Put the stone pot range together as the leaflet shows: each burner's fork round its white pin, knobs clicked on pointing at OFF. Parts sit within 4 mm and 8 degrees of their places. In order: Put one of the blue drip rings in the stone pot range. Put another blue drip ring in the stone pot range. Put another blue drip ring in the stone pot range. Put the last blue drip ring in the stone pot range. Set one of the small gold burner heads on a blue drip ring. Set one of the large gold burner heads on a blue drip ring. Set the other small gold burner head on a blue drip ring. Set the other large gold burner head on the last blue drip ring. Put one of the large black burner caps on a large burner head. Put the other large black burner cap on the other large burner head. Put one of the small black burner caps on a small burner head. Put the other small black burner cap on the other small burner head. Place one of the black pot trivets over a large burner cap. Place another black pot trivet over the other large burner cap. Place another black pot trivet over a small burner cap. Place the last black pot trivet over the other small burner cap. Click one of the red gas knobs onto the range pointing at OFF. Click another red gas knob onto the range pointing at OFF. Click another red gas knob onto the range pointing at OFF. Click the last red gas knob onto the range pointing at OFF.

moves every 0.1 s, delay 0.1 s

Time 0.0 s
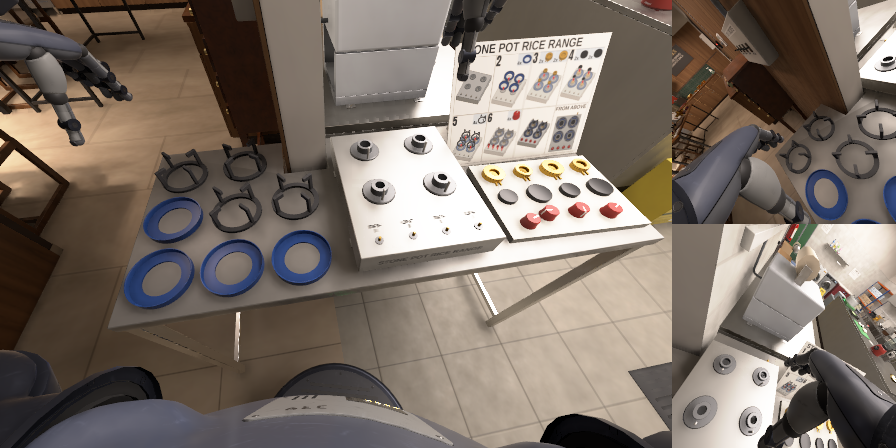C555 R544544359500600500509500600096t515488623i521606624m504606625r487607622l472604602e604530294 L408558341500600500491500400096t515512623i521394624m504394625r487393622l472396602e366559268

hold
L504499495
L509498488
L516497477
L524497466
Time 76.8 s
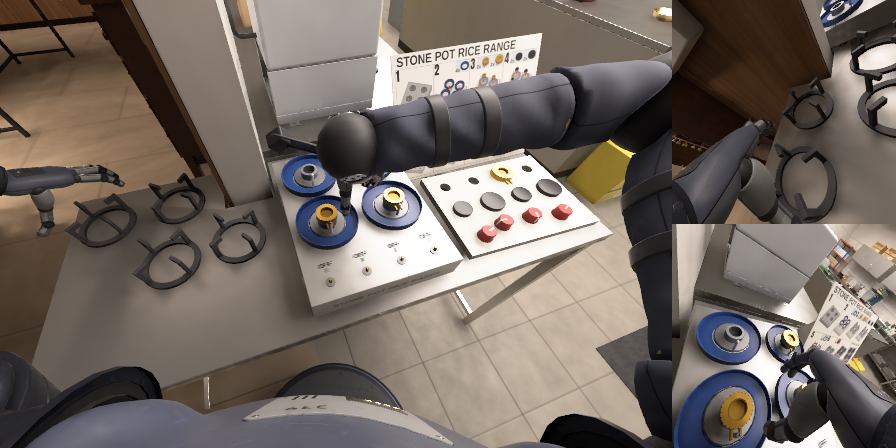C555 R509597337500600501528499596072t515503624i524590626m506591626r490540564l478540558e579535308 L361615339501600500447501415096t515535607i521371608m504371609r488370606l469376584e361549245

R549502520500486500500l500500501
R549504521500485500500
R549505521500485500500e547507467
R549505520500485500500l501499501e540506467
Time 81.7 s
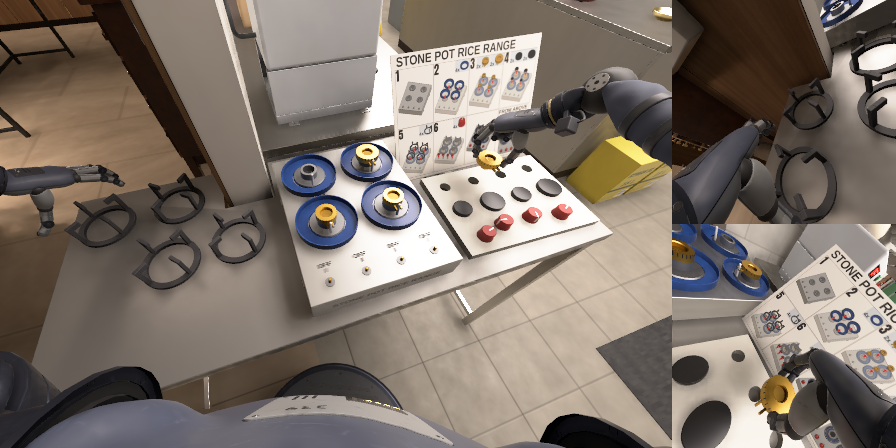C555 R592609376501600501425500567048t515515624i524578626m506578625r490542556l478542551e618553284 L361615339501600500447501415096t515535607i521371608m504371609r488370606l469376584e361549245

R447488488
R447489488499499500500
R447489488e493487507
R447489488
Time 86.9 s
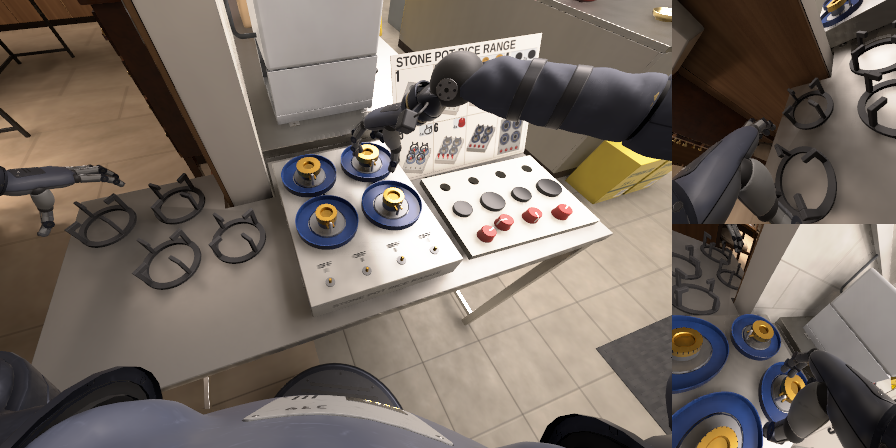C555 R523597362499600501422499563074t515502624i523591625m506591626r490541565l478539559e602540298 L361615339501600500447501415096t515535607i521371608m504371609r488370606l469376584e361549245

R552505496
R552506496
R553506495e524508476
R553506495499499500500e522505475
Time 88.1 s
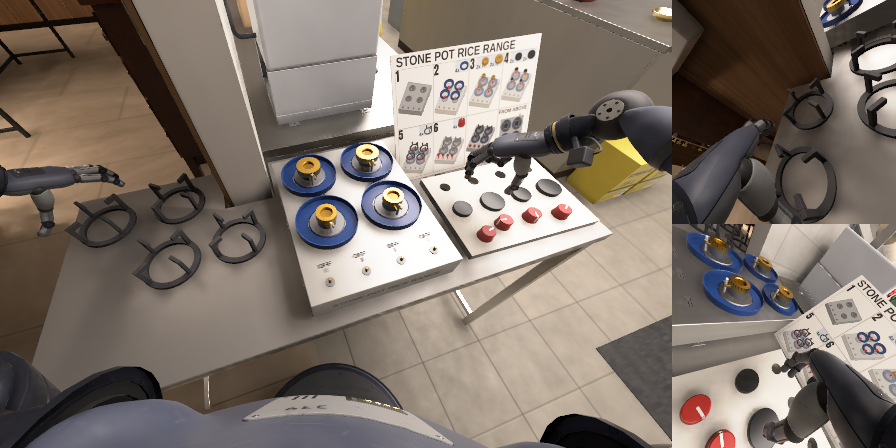C555 R589610356500600499420500561074t515502624i523591625m506591626r490540566l478539559e628552268 L361615339501600500447501415096t515535607i521371608m504371609r488370606l469376584e361549245

R520524498
R510520499
R504511500
hold
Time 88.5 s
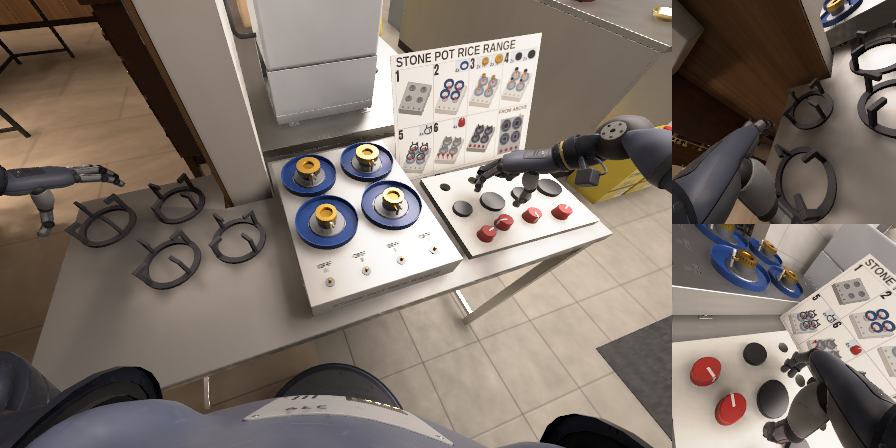C555 R597620355500600499420501560074t515502624i523591625m506591626r490540566l478539559e629555267 L361615339501600500447501415096t515535607i521371608m504371609r488370606l469376584e361549245

hold
hold
R499505501501500500500t500509500i500490500m500492500
R499510501t500513500i500487500m500488500
R499511500t500512500i500487500m500488500
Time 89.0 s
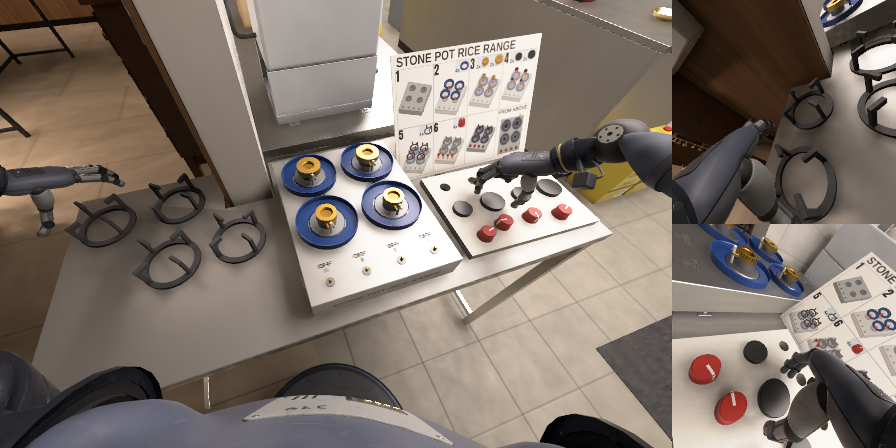C555 R597621355500600500420500560065t515507624i523586625m506587626r490540566l478539559e629556267 L361615339501600500447501415096t515535607i521371608m504371609r488370606l469376584e361549245

R500509500t500510500i500495500
Rt500498500i500499500m500495500
Rt501503500i500498500m500498499
R500502500t501511499i500494500m500494499r500500498l501501498
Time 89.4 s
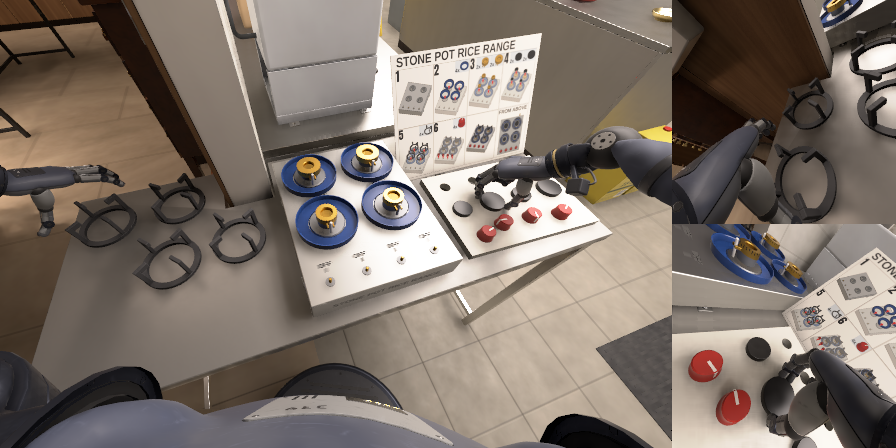C555 R597624356500600500420500560052t514512624i524579625m506579626r490540566l478539559e629557268 L361615339501600500447501415096t515535607i521371608m504371609r488370606l469376584e361549245

Rt502520497i499491499m500492498r500500497
Rt502521497i499490499m500491498l501500497
Rt502522497i499489499m500490498r500500497l500500498
Rr500500497l500500498
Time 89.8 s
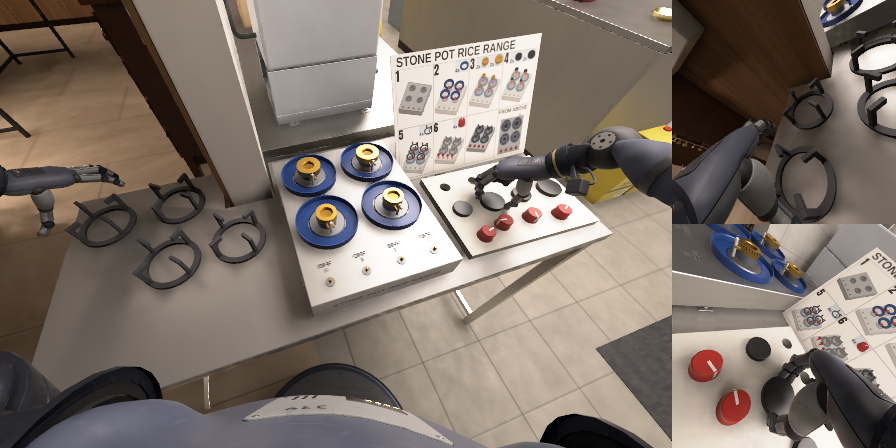C555 R597624355500600500420500560050t515513624i524578625m506578625r490540563l479540557e629557268 L361615339501600500447501415096t515535607i521371608m504371609r488370606l469376584e361549245

Rl500500498
R500499500r500500497l500501498
R500496500
R500492500i499489498r500500497l500501498
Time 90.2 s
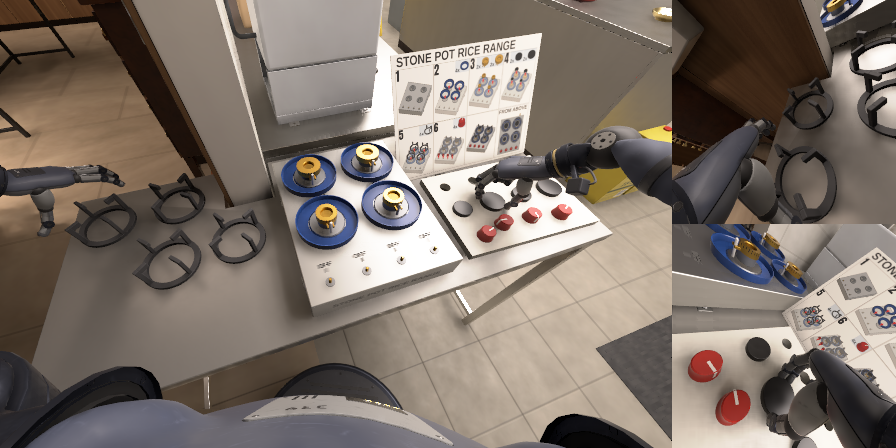C555 R597624355500600500420500560050t515513624i524578626m506578625r491540560l479540554e629557267 L361615339501600500447501415096t515535607i521371608m504371609r488370606l469376584e361549245

R498487500
R489483502
R479481506500499500500r499501499l500501498
R467480510e493488515
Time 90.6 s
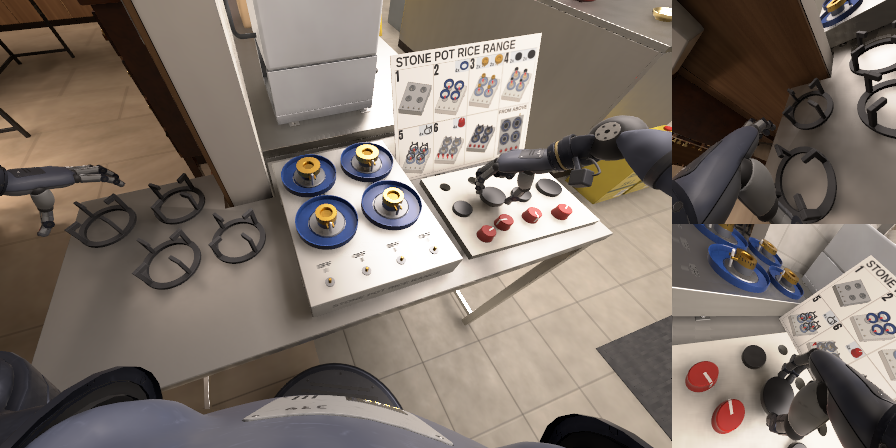C555 R593618356500600500420500560049t515513624i524578625m506578625r491540558l479541553e629556267 L361614339501600500447501415096t515535607i521371608m504371609r488370606l469376584e361549245

R458480511500499500500
R454480512500498500500r500501499
R453481512
R453482513500499500500
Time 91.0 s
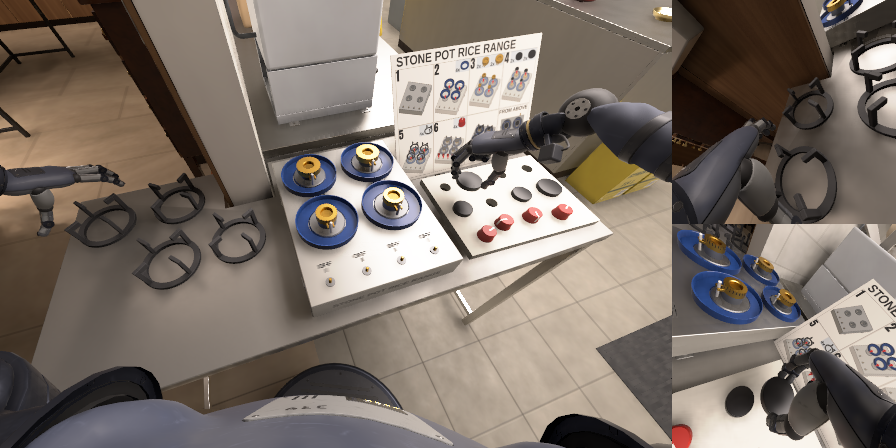C555 R576610361500600500419500558049t515513624i524578625m506578625r490541557l478542551e625551275 L361614339501600500447501415096t515535607i521371608m504371609r488370606l469376584e361549245

R453483513501498500500r500502499e481490525
R453484513e479489525
R453484512500498500500e476490526
R452484512e474490525
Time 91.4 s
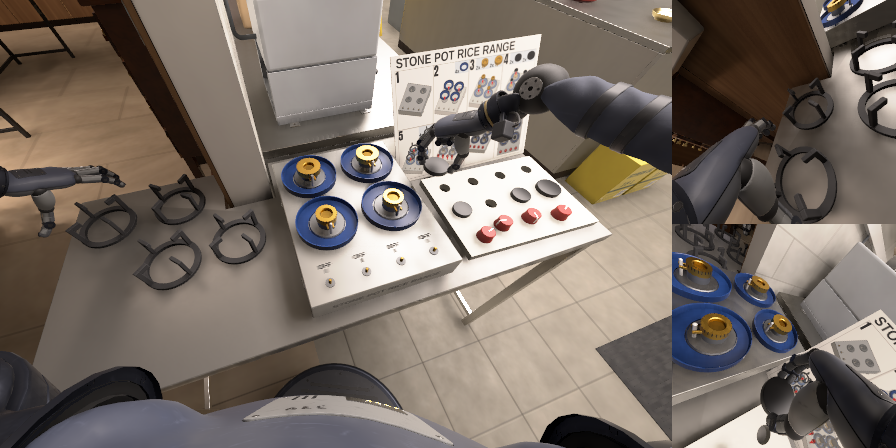C555 R555603367500600500417500557049t515513624i524578625m506578625r490543556l478542551e617548285 L361615339501600500448501415096t515535607i521371608m504371609r488370606l469376584e361549245

R452485513501499500500e472489524
R452487513501498500500e469493525
R453488513e467495524
R455492512500499501500e467494521
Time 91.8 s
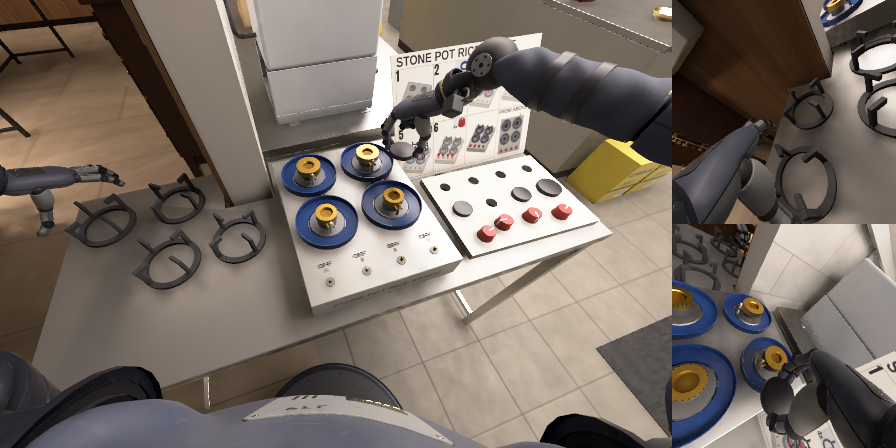C555 R534597372500600500416500554049t515513624i524578625m506578625r490543556l478542551e604544296 L361615339501600500447501415096t515535607i521371608m504371609r488370606l469376584e361549245

R460497510500499500500
R471502507
R482507504501499500500
R493506502
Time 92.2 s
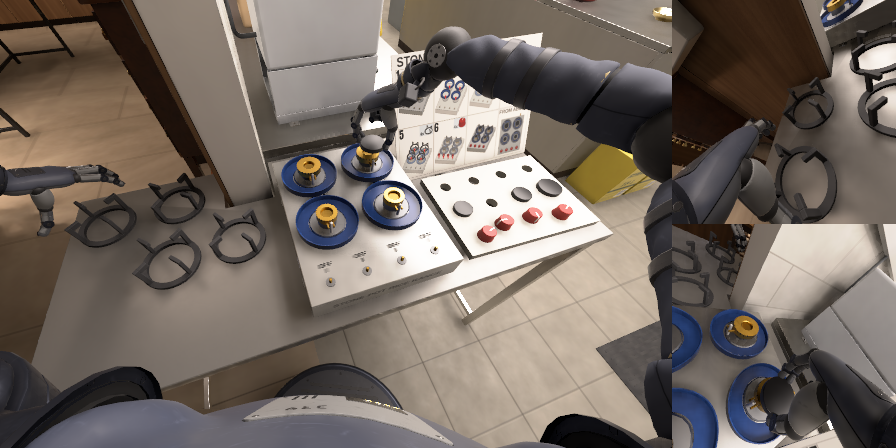C555 R519597376501600500415501553049t515513624i524578625m506578625r490543556l478542551e592542304 L361615339501600500447501415096t515535607i521371608m504371609r488370606l469376584e361549245

R498502501
hold
hold
R500500499500500501500
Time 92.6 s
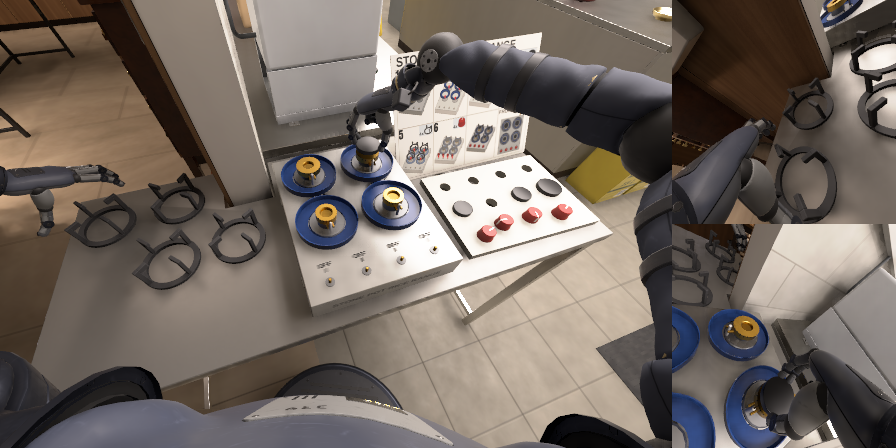C555 R517598377500600501415500553049t515513624i524578625m506578625r490543556l478542551e589543305 L361614339501600500447501415096t515535607i521371608m504371609r488370606l469376584e361549245

R501502500499501502500
R501505500
R501507500
R500506500
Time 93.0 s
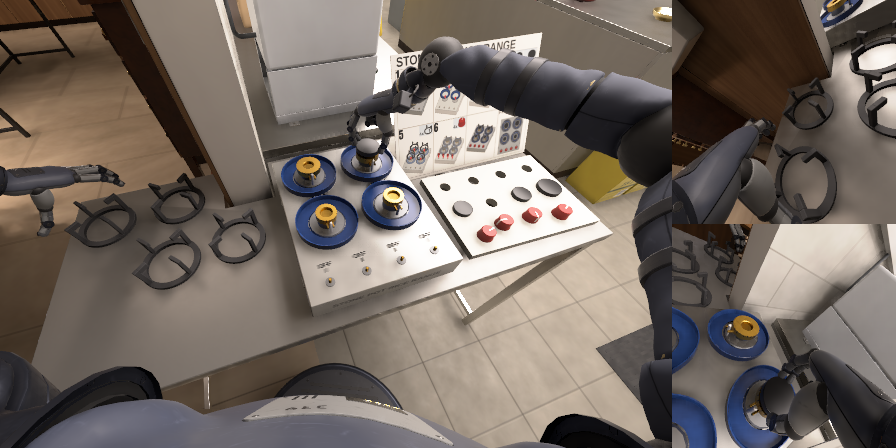C555 R518600377499600500416499553049t515513624i524578625m506578625r490543556l478542551e590545305 L361614339501600500447501415096t515535607i521371608m504371609r488370606l469376584e361549245

R500504500
R499502499
hold
hold
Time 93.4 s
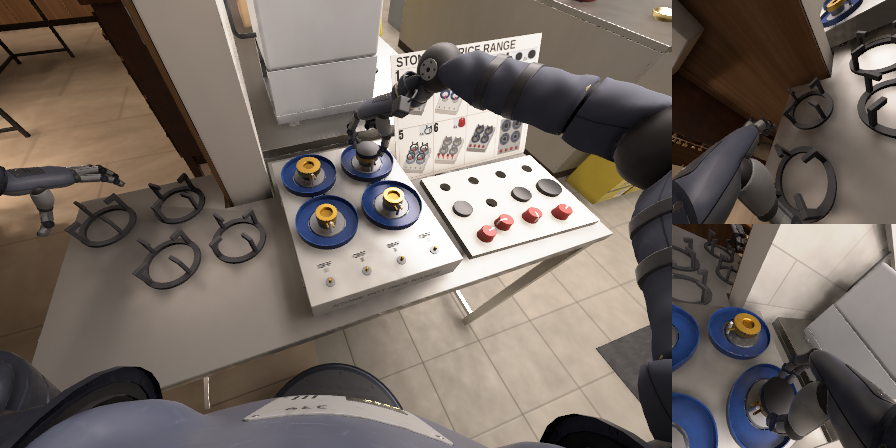C555 R518601377499600500416499553049t515513624i524578625m506578625r490543556l478542551e590546305 L361615339501600500447501415096t515535607i521371608m504371609r488370606l469376584e361549245

hold
Rt501511499i499494499m500495499
R500500500t500501500i500500501m500499500
Rt500499500i500502500m500502500
Rt500498500i500503500m500503500
Rt500497500i500504500m500504500
R501499500t500493500i500508500m500508500r500499502l500499501
R501495500t500490500i500510500m500510500r500496503l501497503
R502489500t500493500m500508500r500499505l500499504
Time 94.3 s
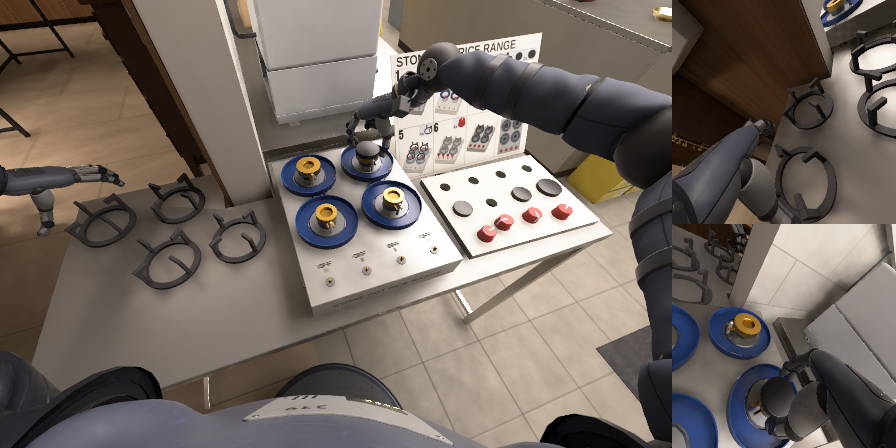C555 R518601377499600500415499553063t514507625i524585626m506585626r490542557l478541551e590546305 L361615339501600500447501415096t515535607i521371608m504371609r488370606l469376584e361549245

R509487499500501500500r500499503l500499503
R520487498500502500500t501500500r500501505l500501504
R534493497500505500500r500499505l501499504e523492487
R546499496500507500500l501499504e530495482
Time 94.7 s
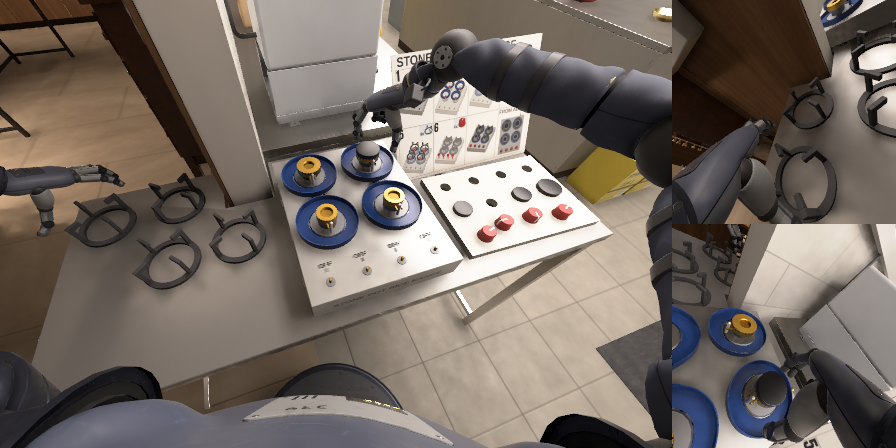C555 R524596376499600500417499555074t515502625i524591626m506591626r490541562l478540556e593544303 L361615339501600500447501415096t515535607i521371608m504371609r488370606l469376584e361549245

R552504496500507500500r500500502e531499480
R553508496500507500500r500500501
R552509496500508500500
R552510495499508499500
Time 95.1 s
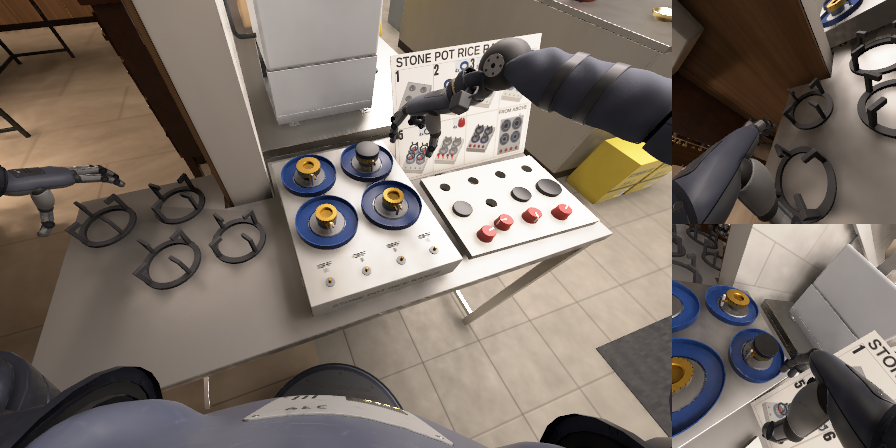C555 R543598375499600501422499563074t515502625i524591626m506591626r490540565l479539559e606543295 L361615339501600500447501415096t515535607i521371608m504371609r488370606l469376584e361549245

R552510495499507499500
R552511496500507500500e521504478
R552512496500508500500
R552512496500508499500
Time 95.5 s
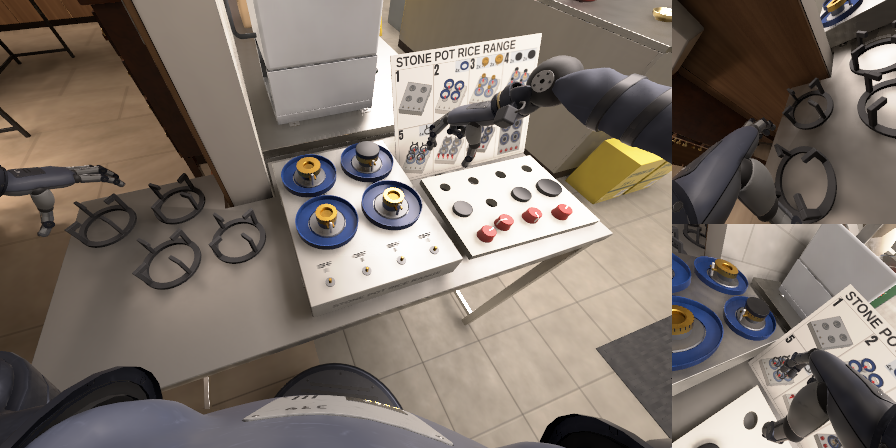C555 R568603373499600500431499573074t515502625i524591626m506591626r490540566l479539559e617546285 L361615339501600500447501415096t515535607i521371608m504371609r488370606l469376584e361549245

R552513496500508499500
R552512496500508500500
R552512496500507500500e510506485
R551512495500507500500e510504487
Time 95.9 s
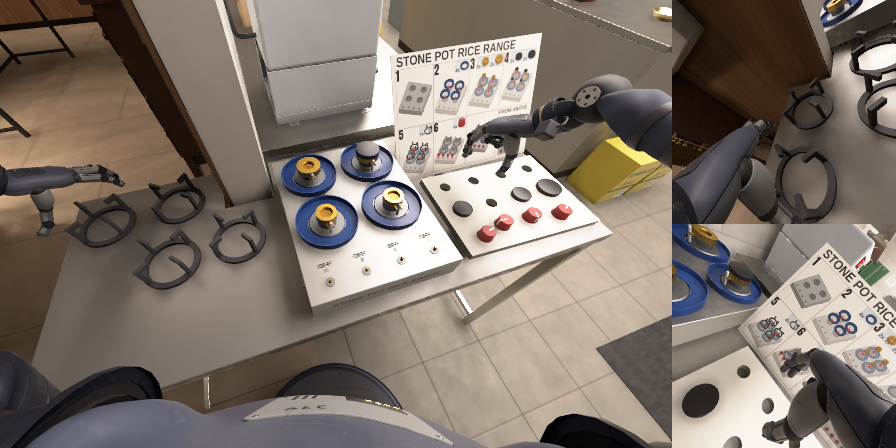C555 R591608371499600500440499580074t515502625i524591626m506591626r490540566l479539559e623550277 L361615339501600500447501415096t515535607i521371608m504371609r488370606l469376584e361549245

R551512496500508500500e507506488
R551512496500508499500e506505491
R552512496500508499500
R551512496500508500500
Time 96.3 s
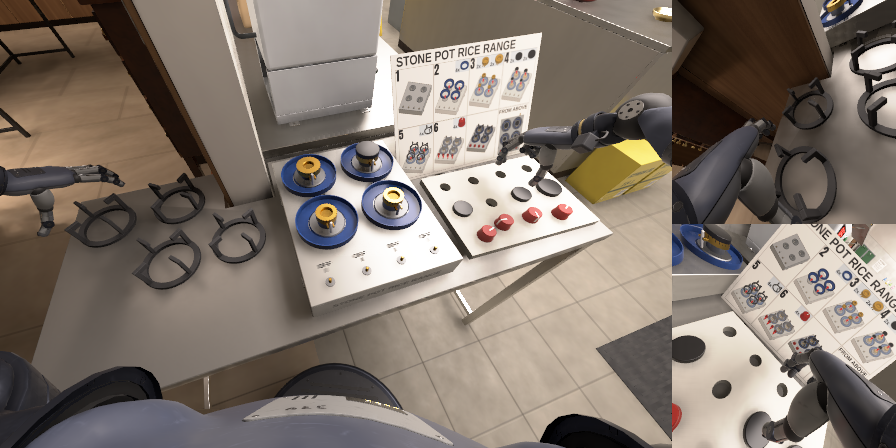C555 R613613369500600500450500587074t515502625i524591626m506591626r490540566l479539559e627551272 L361614339501600500447501415096t515535607i521371608m504371609r488370606l469376584e361549245

R548512496500507500500
R544512496500506499500
R534510497500504499500
R522507498500503500500
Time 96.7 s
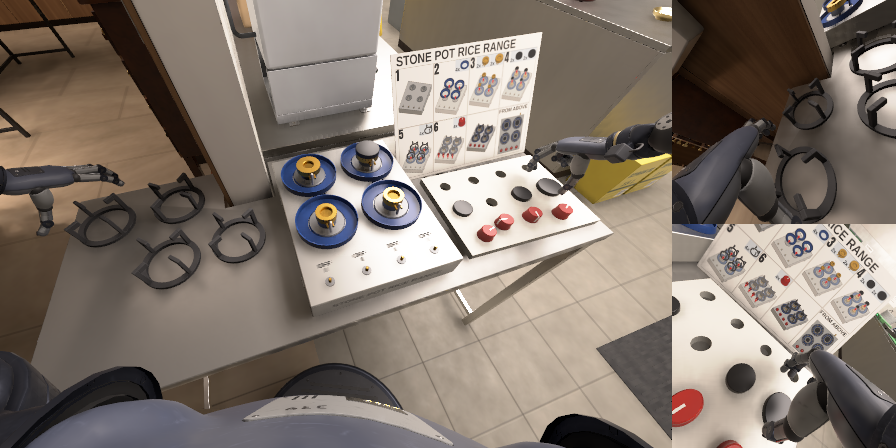C555 R633618367500600500459500591074t515502625i524591626m506591626r490540566l479539559e627556271 L361614339501600500447501415096t515535607i521371608m504371609r488370606l469376584e361549245

R511504499
hold
hold
hold
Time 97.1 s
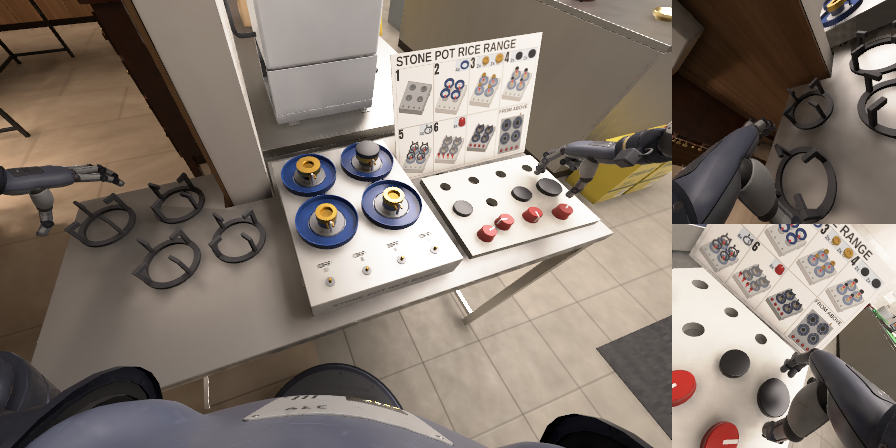C555 R638620367500600500461500592074t515502625i524591626m506591626r490540566l479539559e626557272 L361614339501600500447501415096t515535607i521371608m504371609r488370606l469376584e361549245

R500504501t500508500i500493500m500492500
R500509501500500499500t500511500i500490500m500488500
R500510500t500511500i500490500m500488500
R500508500t500510500i500489500
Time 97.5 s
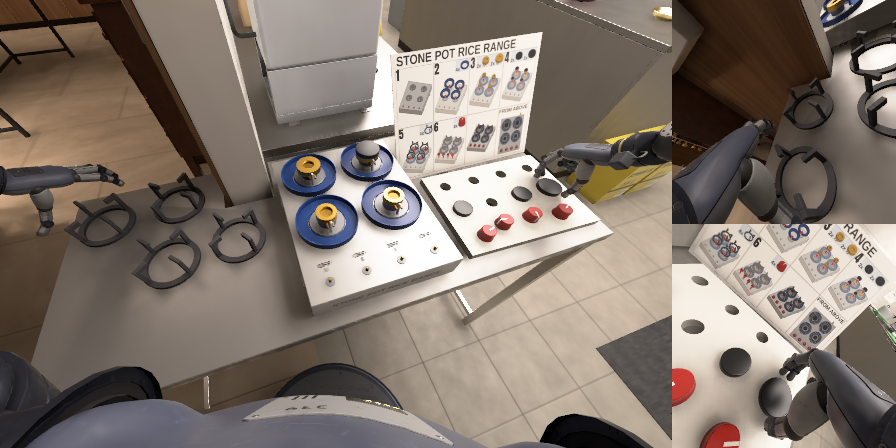C555 R638622367501600500461500592058t515510625i524583626m506582626r490540566l479539559e626558273 L361614339501600500447501415096t515535607i521371608m504371609r488370606l469376584e361549245

R500505500t500503500i500495500m500494500
Rt500499500i500500499m500499500
Rt500507499i499497499m500496499r500500499l500500499
R500502499499500500500t501516498i499493499m500493498r500500497l500500498
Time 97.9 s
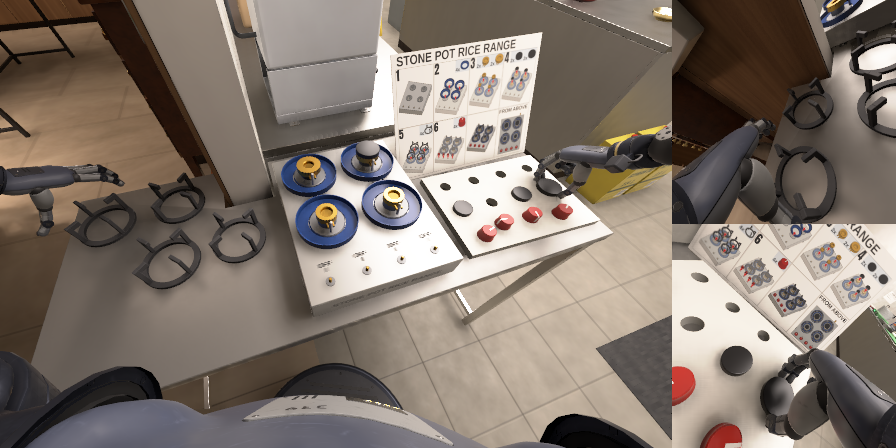C555 R638623368501600500461500592052t515511625i524579625m506578626r490540566l479539559e626559273 L361614339501600500447501415096t515535607i521371608m504371609r488370606l469376584e361549245

Rt501522497i499491499m500491498l501500497
Rt502520497r500500497
Rt502522497i499489499m500488498r500500497l501501497
hold
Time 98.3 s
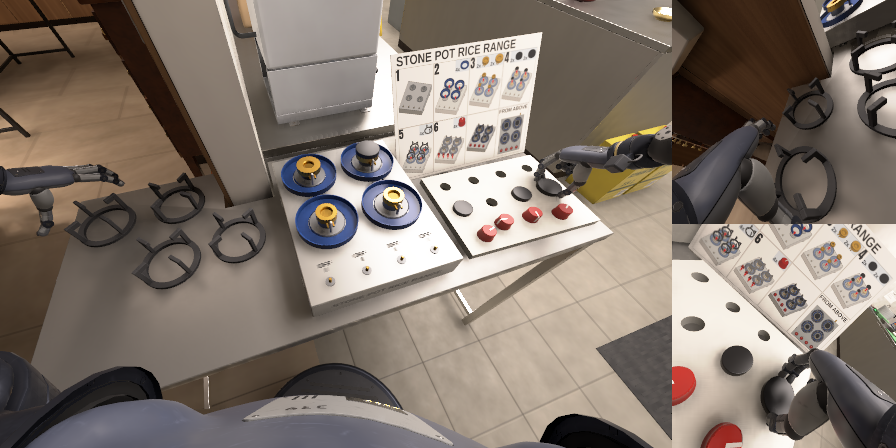C555 R637623367501600500461500592049t515513624i524578625m506578625r490540562l479539556e626559273 L361614339501600500447501415096t515535607i521371608m504371609r488370606l469376584e361549245

R500499500r500500497l500500498
R501496499r500500497l500500498
R501492499e501492499
R499486500
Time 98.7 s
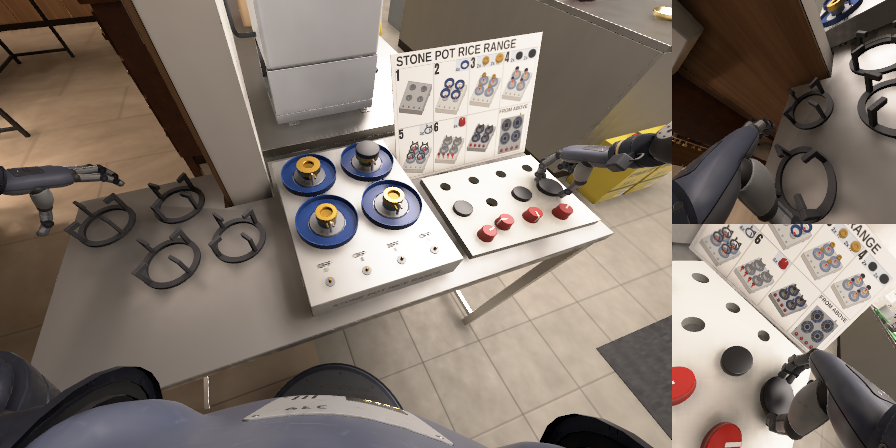C555 R638623367501600500461501592049t516513625i524577626m506577626r491540559l479539553e625559273 L361614339501600500447501415096t515535607i521371608m504371609r488370606l469376584e361549245

R491479500500499500500r499501498l500501499
R482475499500498500500
R470474500500496500500
R459477499500495500500t501522496r500501499l500501499
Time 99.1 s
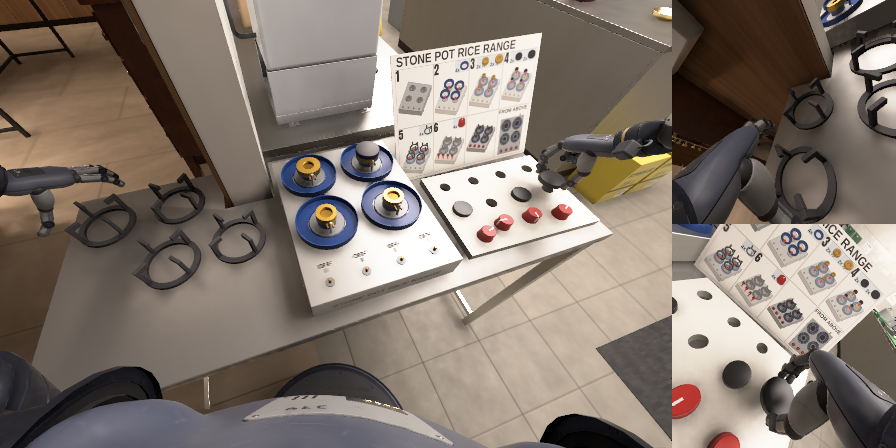C555 R632614367501600500459501591049t516513625i524577626m506577626r490541557l479540552e627555271 L361615339501600500447501415096t515535607i521371608m504371609r488370606l469376584e361549245

R451481499500495500500
R449484499500494500500e500489498
R448487499500494501500r500502499e498488504
R447489500500494501500
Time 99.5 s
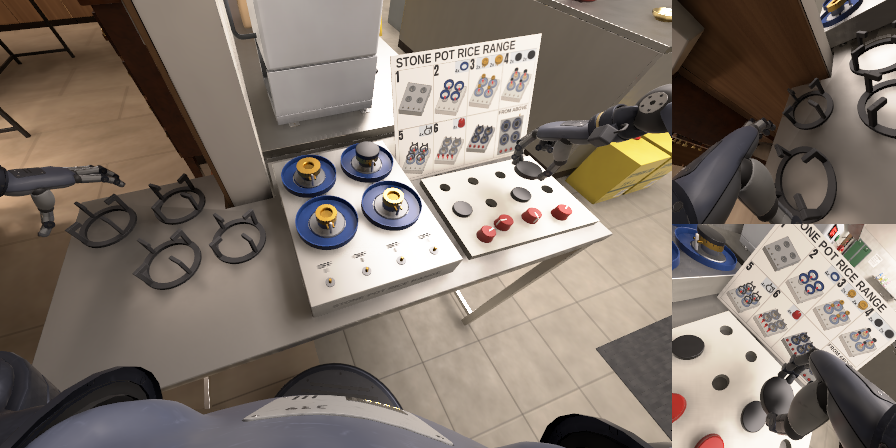C555 R611607367501600500451501587049t516513625i524577626m506577626r490542556l478541551e628550269 L361615339501600500447501415096t515535607i521371608m504371609r488370606l469376584e361549245

R446491499500494500500
R446491499500494500500
R446492499500494501500
R447493499500494501500e490491515
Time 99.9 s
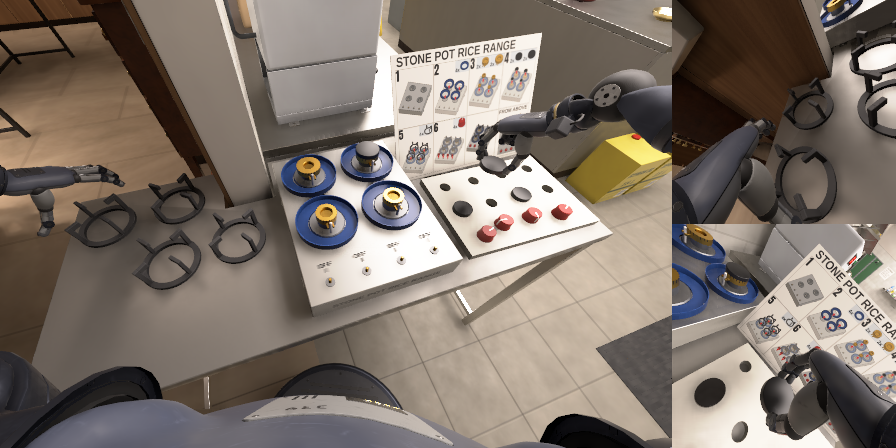C555 R588603366501600500444501583049t516513625i524577626m506577626r490543556l478541551e627547272 L361615339501600500447501415096t515535607i521371608m504371609r488370606l469376584e361549245

R447493499500494500500
R447493499500494500500
R446493499500494500500
R447493500500494500500e481491522
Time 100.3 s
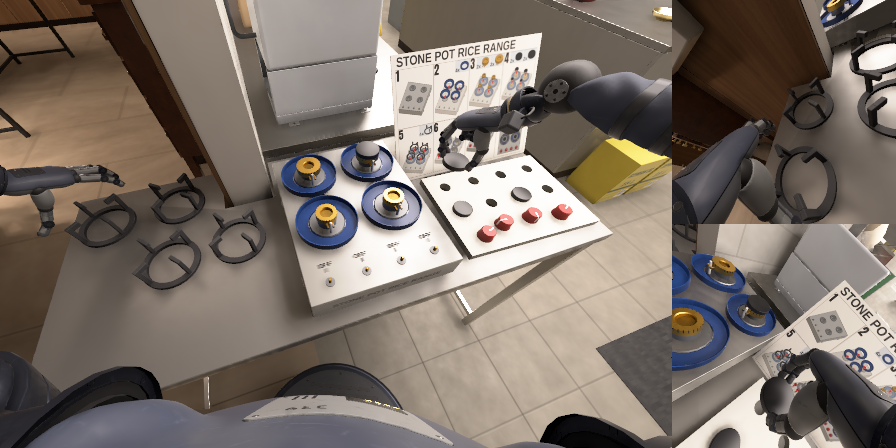C555 R565600366501600500436501577049t516513625i524577626m506577626r490543556l478541551e622544279 L361615339501600500447501415096t515535607i521371608m504371609r488370606l469376584e361549245

R447493499500494501500
R447492499500494501500
R446492499500494500500
R446493499500494500500e472492523
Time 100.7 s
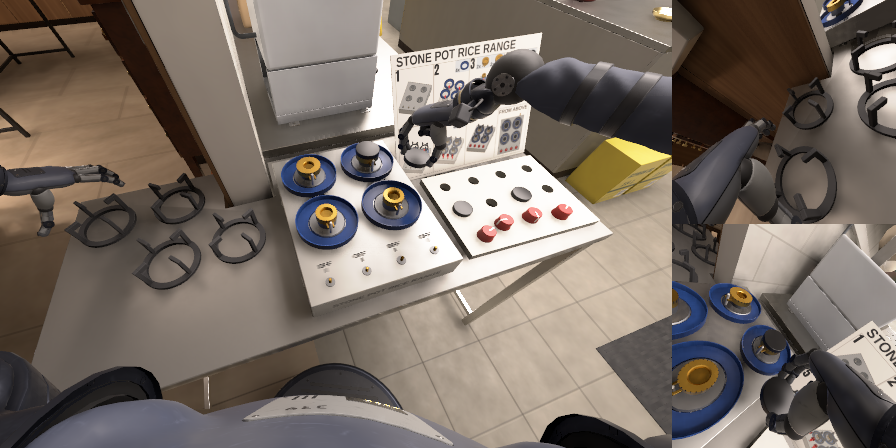C555 R542597366500600500430501571049t516513625i524577626m506577626r490543556l478541551e613541289 L361615339501600500447501415096t515535607i521371608m504371609r488370606l469376584e361549245

R447494499500494500500e470491522
R447493499501494500500e468494522
R447494499501494500500e466496521
R447496499500494501500e464498520
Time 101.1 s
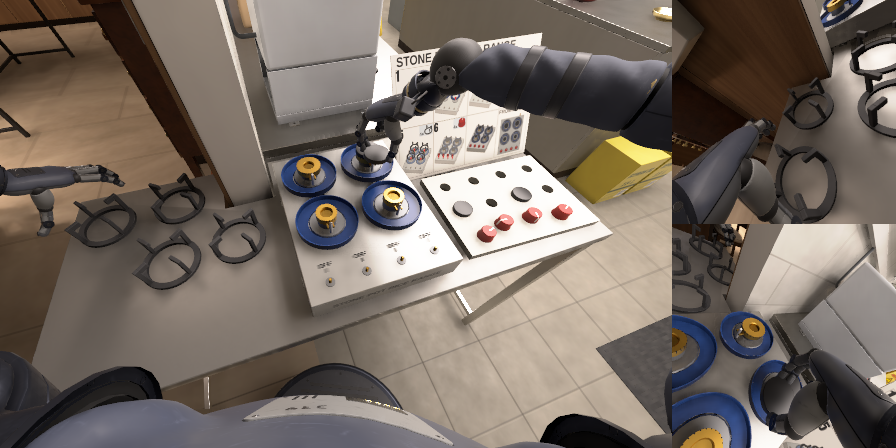C555 R518595366501600500423501564049t516513625i524577626m506577626r490543556l478541551e600538299 L361615339501600500447501415096t515535607i521371608m504371609r488370606l469376584e361549245

R447497499500494501500e463499518
R447498499500494500500e460500517
R450500499500495500500e461502514
R455504499501495500500e464504511
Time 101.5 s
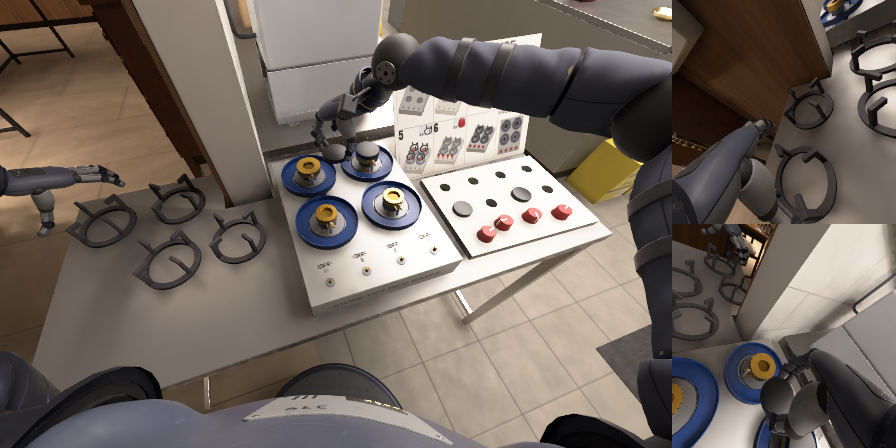C555 R495594365501600500418501557049t516513625i524577626m506577626r490543556l478541551e583537307 L361615339501600500447501415096t515535607i521371608m504371609r488370606l469376584e361549245

R467508499501496501500
R480510500
R492507500
hold
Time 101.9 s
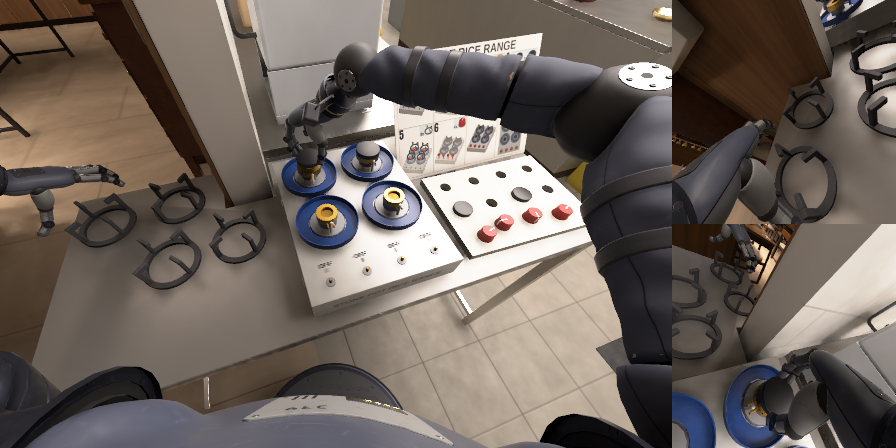C555 R482598365500600500415500553049t516513625i524577626m506577626r490543556l478541551e571540311 L361615339501600500447501415096t515535607i521371608m504371609r488370606l469376584e361549245

hold
hold
R501500500501499500500
R501502500502499501500
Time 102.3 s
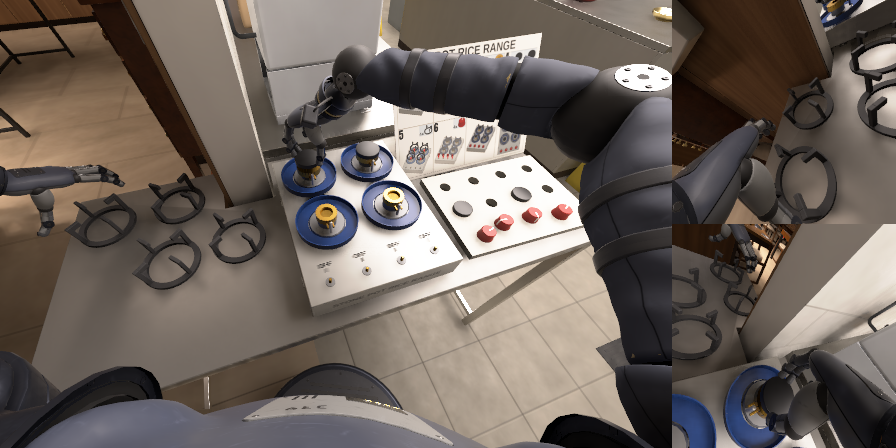C555 R482598365500600500415500553049t516513625i524577626m506577626r490543556l478541551e570540311 L361615339501600500447501415096t515535607i521371608m504371609r488370606l469376584e361549245

R501505499
R501507499
R501507499
R500505500
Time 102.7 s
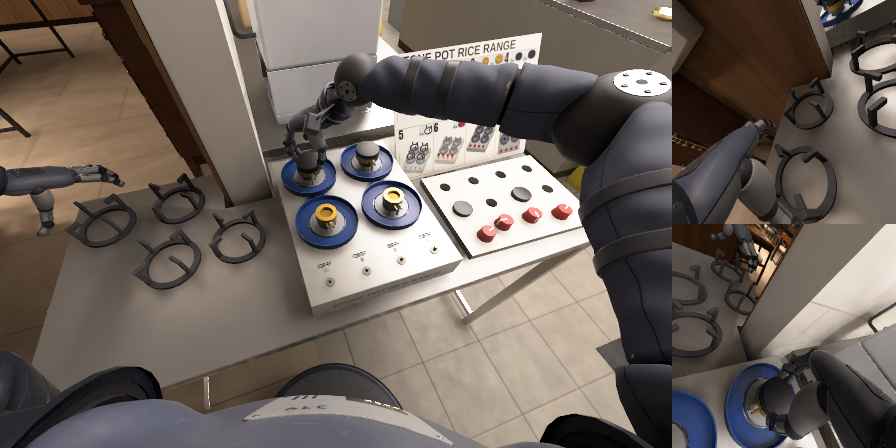C555 R483600365499600502415498553049t516513625i524577626m506577626r490543556l478541551e571542311 L361615339501600500447501415096t515535607i521371608m504371609r488370606l469376584e361549245

R500502500
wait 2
Rt500511499i500495499m500494498
Rt500500501i500499500m500499500
R500500500t500498500i500502500m500501500
Rt500498500i500503500m500503500
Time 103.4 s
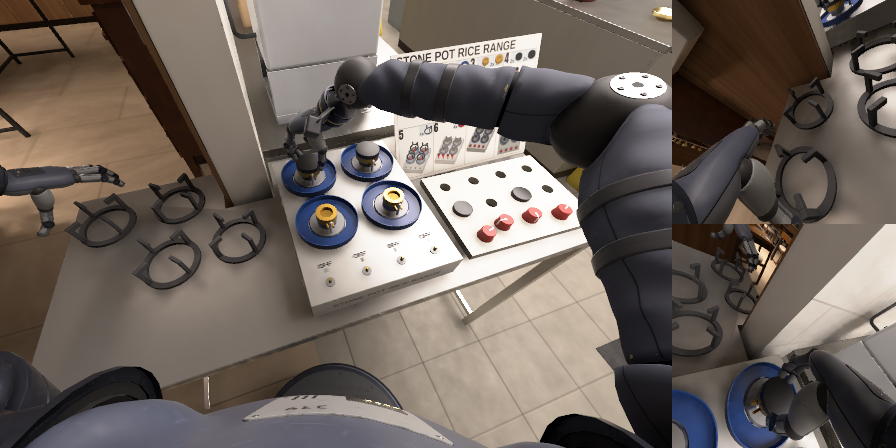C555 R483601365499600502415498553050t515512625i524578626m506578626r490543556l478541551e571542311 L361615339501600500447501415096t515535607i521371608m504371609r488370606l469376584e361549245

Rt500497499i500504500m500504500
R500499500t500493500i500508500m500509500r500499502l500499502
R500495500i500508500m500509500r500496503l500499504
R502489499t500497500m500506499r500499505l500499503
